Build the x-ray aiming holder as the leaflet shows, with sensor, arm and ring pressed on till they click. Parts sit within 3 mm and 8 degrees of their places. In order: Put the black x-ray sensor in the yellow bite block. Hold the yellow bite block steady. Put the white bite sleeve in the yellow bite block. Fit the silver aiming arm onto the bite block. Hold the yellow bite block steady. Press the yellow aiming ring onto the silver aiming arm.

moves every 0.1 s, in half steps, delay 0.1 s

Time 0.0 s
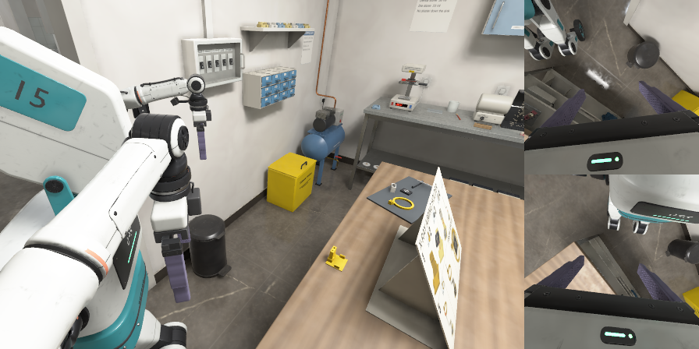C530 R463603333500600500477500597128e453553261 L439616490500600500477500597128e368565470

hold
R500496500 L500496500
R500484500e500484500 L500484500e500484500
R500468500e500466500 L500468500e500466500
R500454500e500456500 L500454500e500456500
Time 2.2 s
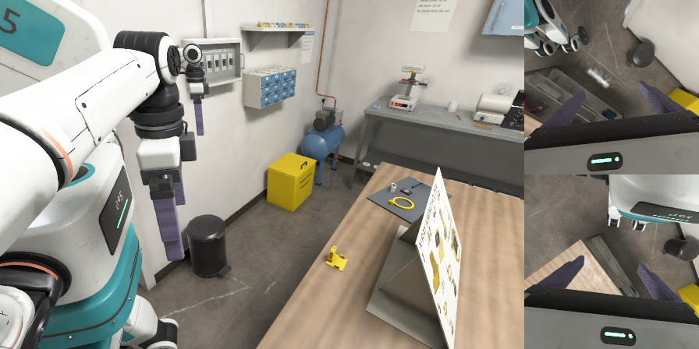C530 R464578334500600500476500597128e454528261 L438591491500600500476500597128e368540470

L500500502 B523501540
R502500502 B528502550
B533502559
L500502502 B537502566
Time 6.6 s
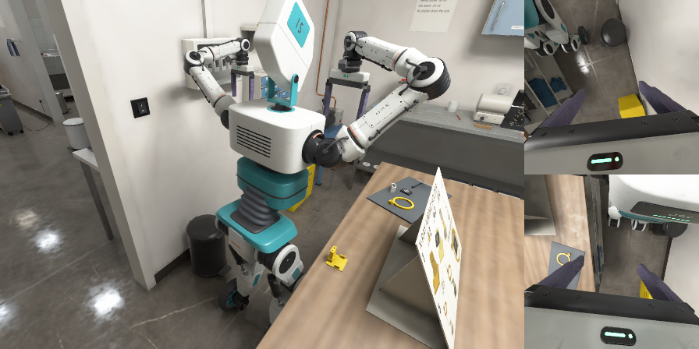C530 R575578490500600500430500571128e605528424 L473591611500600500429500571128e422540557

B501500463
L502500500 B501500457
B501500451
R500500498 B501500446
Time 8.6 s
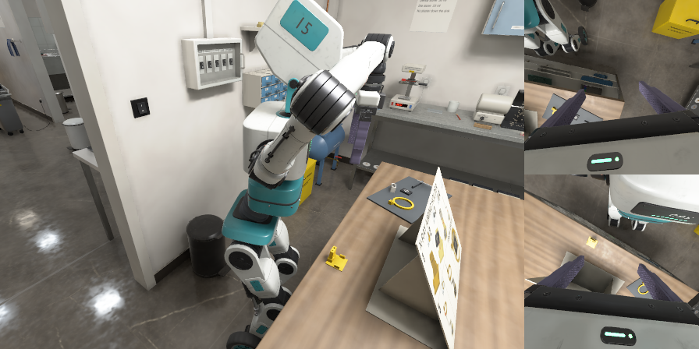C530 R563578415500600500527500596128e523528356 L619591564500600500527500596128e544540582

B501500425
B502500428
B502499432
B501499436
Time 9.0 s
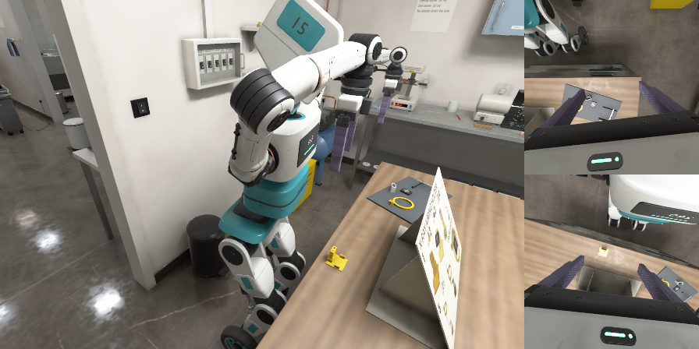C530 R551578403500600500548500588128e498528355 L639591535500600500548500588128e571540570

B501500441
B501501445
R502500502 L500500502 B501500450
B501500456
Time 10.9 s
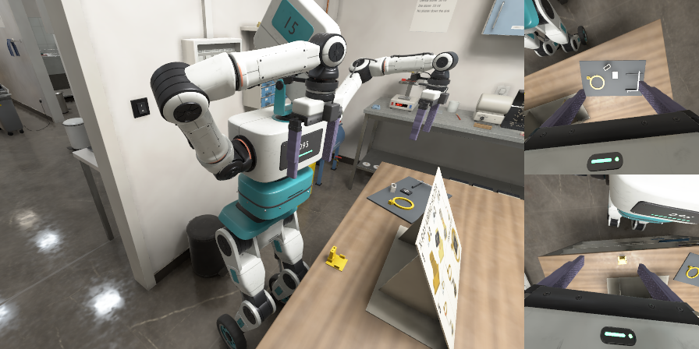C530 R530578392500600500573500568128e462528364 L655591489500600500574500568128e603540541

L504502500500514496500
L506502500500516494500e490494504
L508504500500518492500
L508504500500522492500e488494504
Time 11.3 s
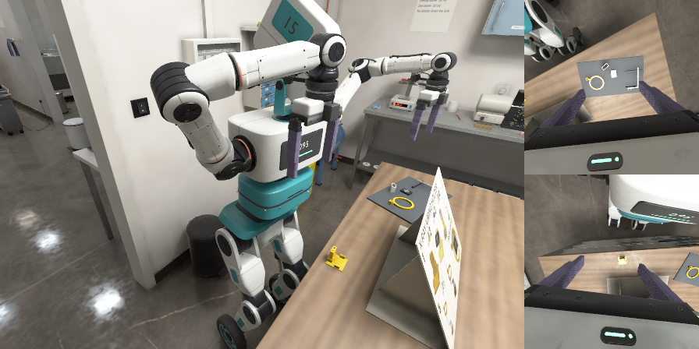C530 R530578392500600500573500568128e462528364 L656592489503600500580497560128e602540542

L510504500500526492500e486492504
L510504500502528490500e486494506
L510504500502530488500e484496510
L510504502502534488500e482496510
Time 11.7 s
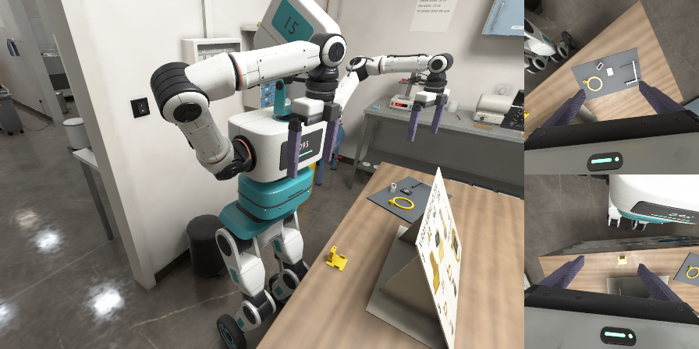C530 R530578392500600500573500568128e462528364 L658593489510599499590491544128e600539543

L512506502502538486500e482496510
L512506500504540486500e480496512
L512506502506542484500e480494512
L512506502506544484500e476494512
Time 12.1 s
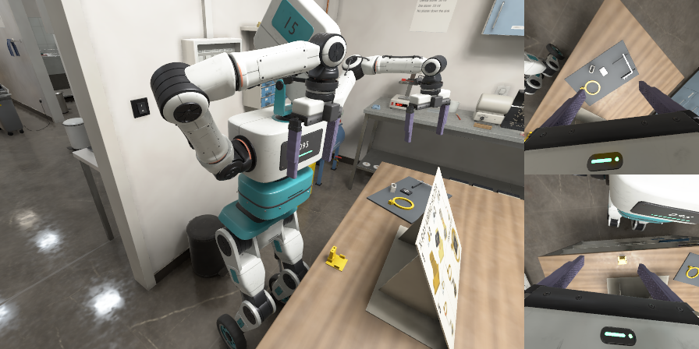C530 R530578392500600500573500568128e462528364 L661594489520598497597481516128e596538545

L512506502508548484500e476496512
L510506502510550482500e474498514
L510506502510552480500e472498516
L508506502512554480500e470500516
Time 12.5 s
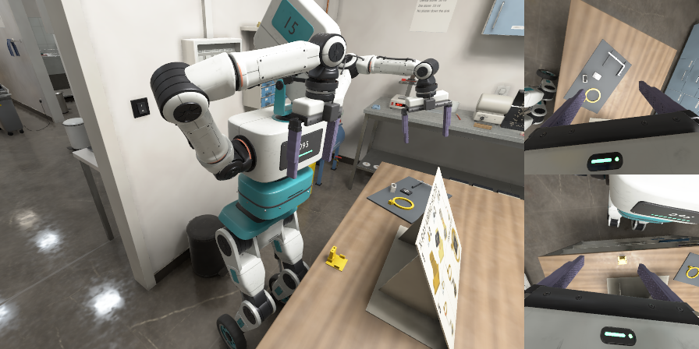C530 R530578392500600500573500568128e462528364 L663595490530595494593469480128e590537548

L508508502514556480500e470500516
L506508500516556478500e470502516
L504508500518558476500e468502518
L500508500518560476500e464504518
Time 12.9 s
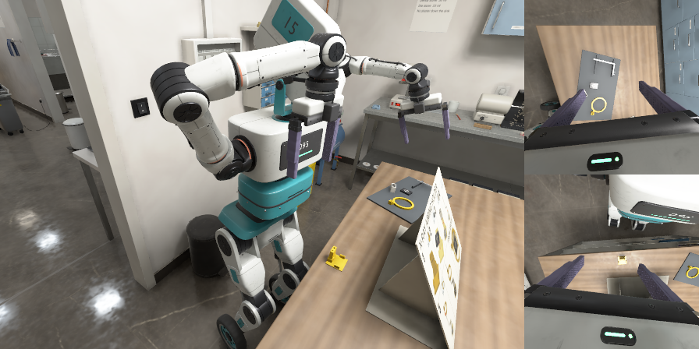C530 R530578392500600500573500568128e462528364 L665597490542590489570460440128e584537551

L498508498520560474500e464506518
L496508496520562474500e464508518
L494508492522562472500e464510518
L494506490522562466500e462514520
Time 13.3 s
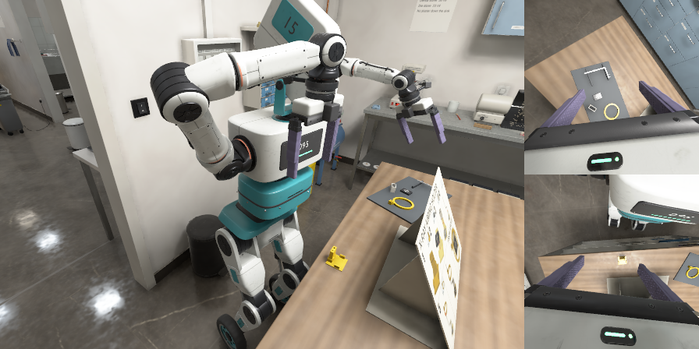C530 R530578392500600500573500568128e462528364 L665599490551584480527463411128e576539555

L518484486518560452500e468526526
L562444481507544438500e486540530
L590412477491526436500e510548528
L588398475483518440500e520548526
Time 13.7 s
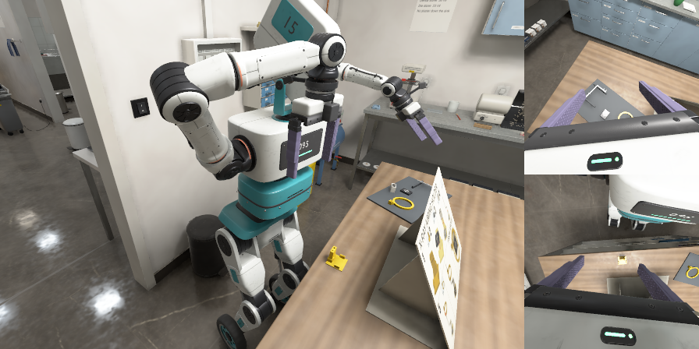C530 R530578392500600500573500568128e462528364 L670594487568565466476475406128e570544561

L568392473481518440500
L544394466483524442500
L524400462487528444500e524550516
L506412456489530446500e528552514
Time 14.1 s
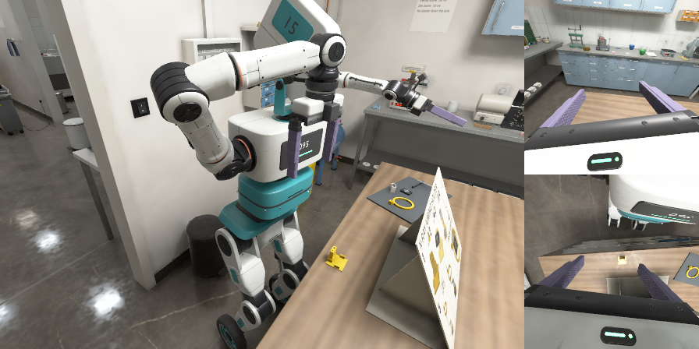C530 R530578392500600500573500568128e462528364 L685572480581525447451481415128e574555566

L486426452492534450500
L469442448498538452500
L455460444502540452500e536556506
L443480441506542456500e540560502
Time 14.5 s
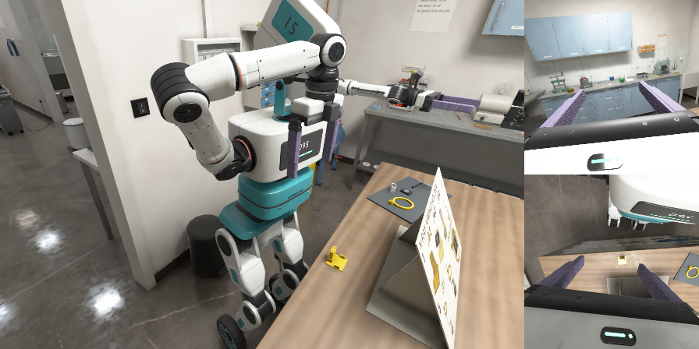C530 R530578392500600500573500568128e462528364 L683555470568493427427501432128e580564568

L435504439512542460500e538552498
L431526443518542464500e534538494
L427544447522544466500e536534490
L428562451526542470500e536532488
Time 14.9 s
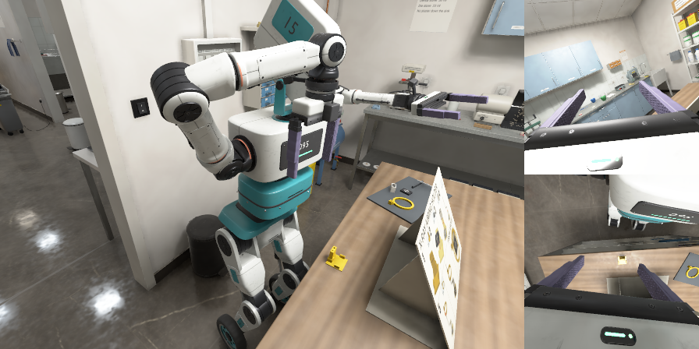C530 R530578392500600500573500568128e462528364 L669555456537484408414531460128e588575568

L432580459532540472500e536530486
L436594469536538474500e534524484
L446604479540536476500e536524482
L454610490542534480500e536520480
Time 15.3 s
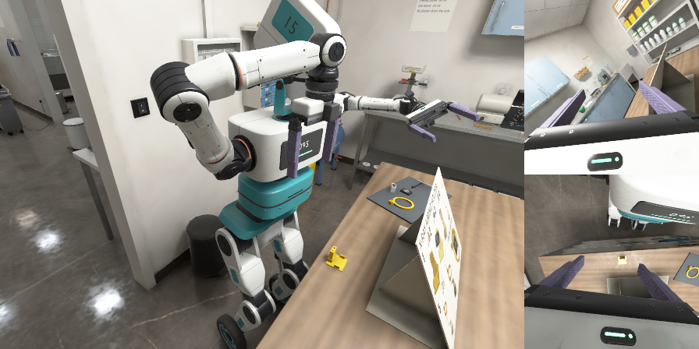C530 R530578392500600500573500568128e462528364 L654572447505503400416555497128e596582565

L466614502544530482500e534514480
L476616514548526482500e532514480
L488610524548522482500e532512480
Re500498500 L498606532548518484500e530510478
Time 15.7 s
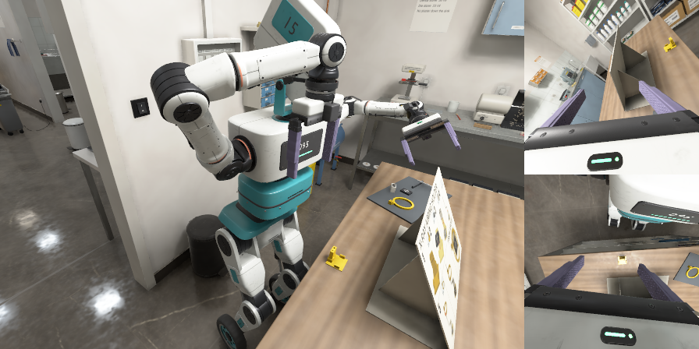C530 R530578392500600500573500568128e462528364 L646597447485536408428560535128e603586561

L506600538548516486500e526506478
L516590546548512486500e528504478
Re500502502 L521580552548510486500e524504478
L525566556546506486500e522502480
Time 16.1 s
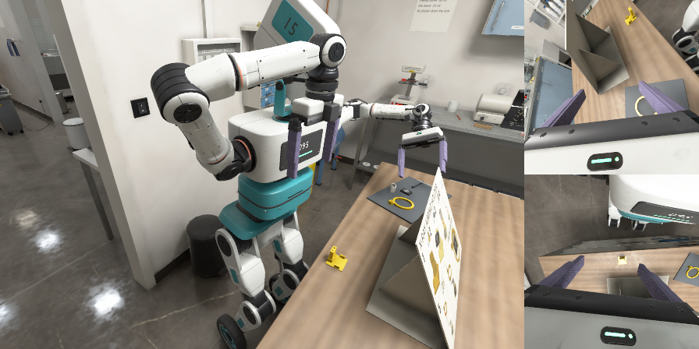C530 R530578392500600500573500568128e462529364 L647619456480568429440549564128e609587557

Re500498500 L529556556542504486500e520500482
L531546556540502488500e518498482
L533536556538500488500e518496482
L531528556536498488500e516496484
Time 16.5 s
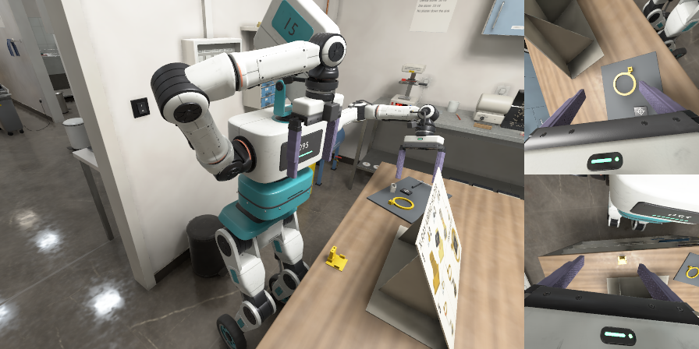C530 R530578392500600500573500568128e462528365 L653631468485588455447531579128e614588553

L531520552534496490500e514496484
L530514548530496490500e514496486
L526510544528496490500e512498490
L524504538524496492500
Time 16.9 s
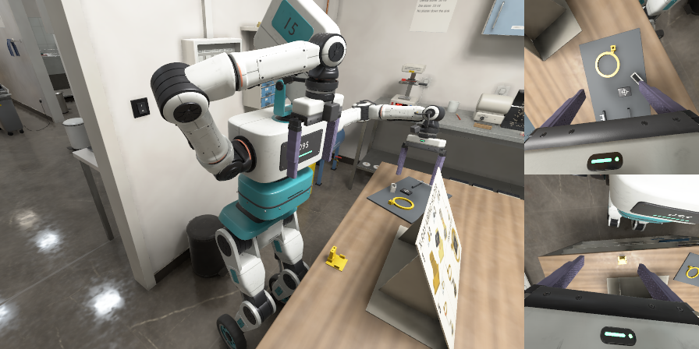C530 R530578392500600500573500568128e462528365 L660636480493597479447514583128e617587549

L522500532520496494500
L518500528516496494500
L514500522514496494500
L510498516510498496500
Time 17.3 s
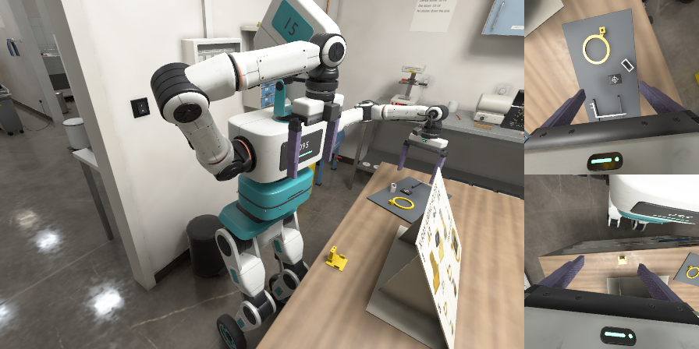C530 R530578392500600500573500568128e462528365 L665637488498600494444503583128e619586547

L506498510506498498500
L502500506
L500500502
hold
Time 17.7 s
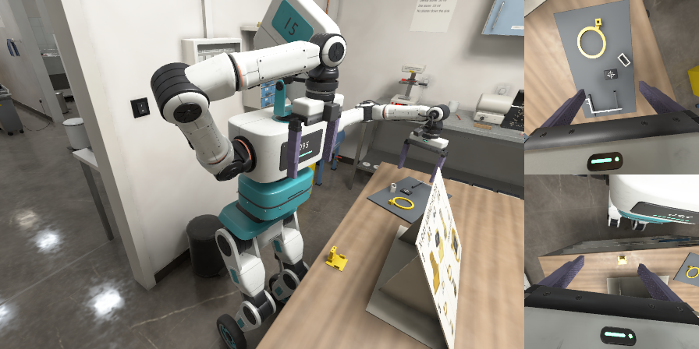C530 R530578392500600500573500568128e462528365 L666636490500600500443500582128e619586547

hold
R488500500 L500508500500500498460
R474500498 L500518500500500498460
R452500496 L500528502502500500460
R432500493 L500536500
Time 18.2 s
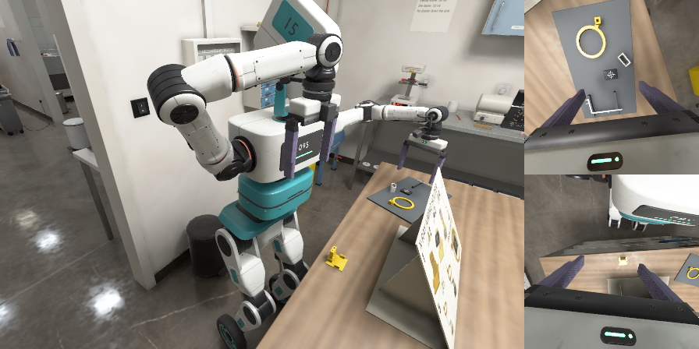C530 R527578391500600500573500568128e460529364 L666638490500600500443500582128e619586547

R420500493 L500538500500500500460
R418500493e444542483 L500538500500500498460
R436498493 L500542502500500498477
R456500496 L500546500
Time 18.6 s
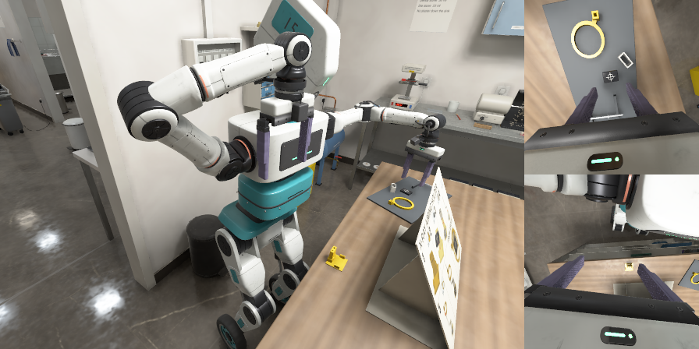C530 R511578390501600500573499568128e446537361 L666646490500600501443500582059e618587548

R478500498 L502542500
R492500500 L502536500
L500524500
L500512500500500500460
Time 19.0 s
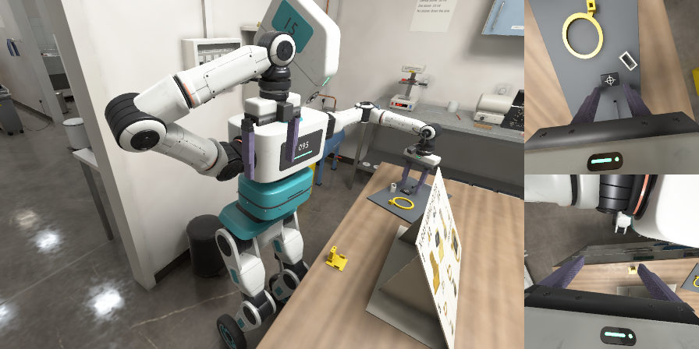C530 R505578389501600500573499568128e442541360 L666656490501600501443500582056e618587548

L500506500500500500460
L500504500500500500490
L500504500500500500490
L500504500500500500490
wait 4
L500494500
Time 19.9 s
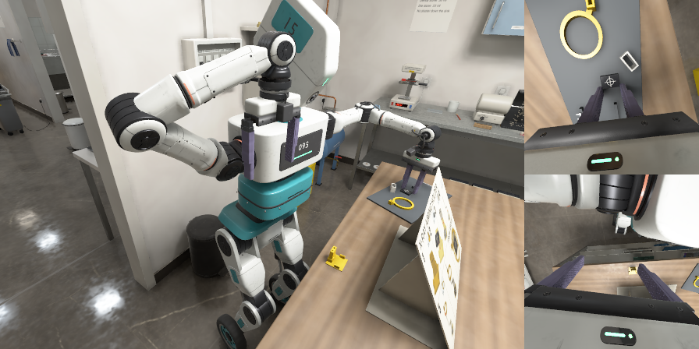C530 R505578389500600500573500568128e442540360 L666657490501600501443500582041e618587548

L500480500
L498458498
L494440494500502500500
L482432482500506500500
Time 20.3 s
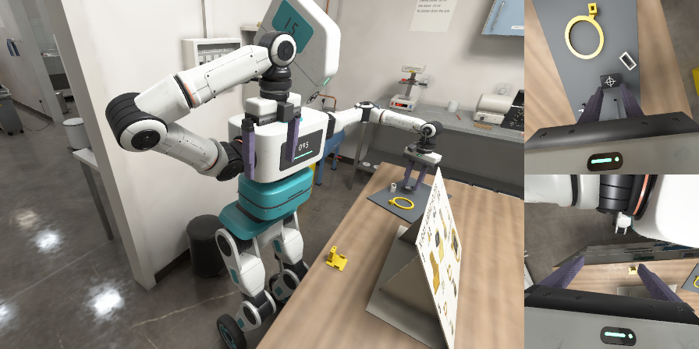C530 R505578389500600500573500568128e442540360 L666651490501600500443500582041e618587548

L468432468500510502500
L452438452500516502500
L441448437500520500500
L433454431500522500500
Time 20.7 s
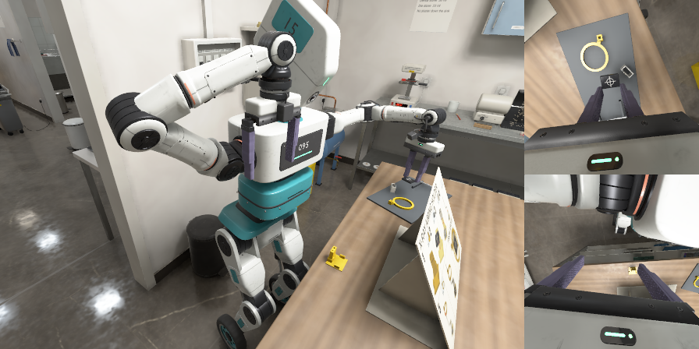C530 R505578389500600500573500568128e442540360 L658636482501600500451501587041e620586546

L431456427500524502500
L429460425500524502500
L429466425500524502500e531480442
L427470425500526502500e531474436
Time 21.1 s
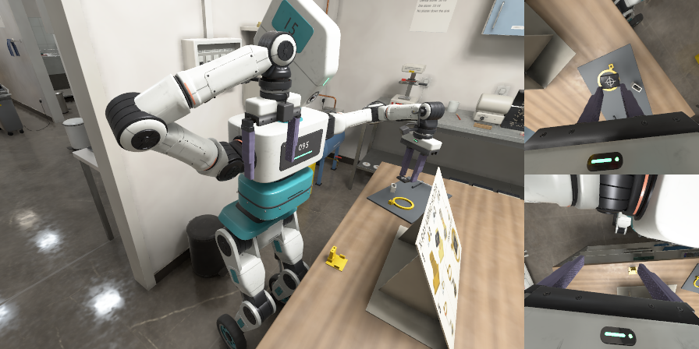C530 R505578389500600500573500568128e442540360 L642627465501600500468500595041e626584537

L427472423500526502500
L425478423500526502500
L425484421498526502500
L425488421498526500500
